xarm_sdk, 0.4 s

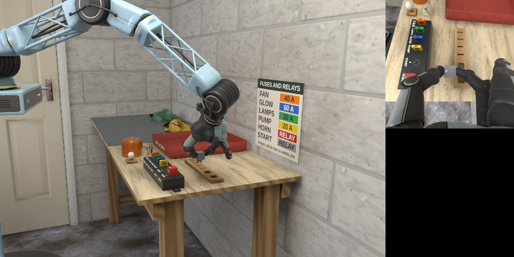R 762 -291 107, -5 64 -77, 99 12 4, 23, tips 0 -24 176, 30 108 170, 0 23 178, -30 101 174. Base. Camera 466 -1390 434, 23 95 -21, 97 -24 0
arm.set_servo_cartesian([762.1, -291.4, 106.6, 177.2, -39.8, 98.6])
arm.set_gripper_position(128)
arm.move_thumb(0.0, -23.5, 175.7)
arm.move_index(30.3, 108.0, 170.3)
arm.move_middle(0.0, 22.7, 177.8)
arm.move_ring(-30.3, 100.7, 174.3)
base.move(0.0, 0.0, 0.0)

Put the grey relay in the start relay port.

arm.set_servo_cartesian([678.2, -275.9, 112.9, 177.6, -39.9, 98.6])
arm.set_gripper_position(46)
arm.move_thumb(0.0, -15.2, 173.5)
arm.move_index(30.3, 108.3, 170.3)
arm.move_middle(0.0, 9.7, 173.6)
arm.move_ring(-30.3, 100.5, 174.4)
base.move(-0.1, 0.0, 0.0)
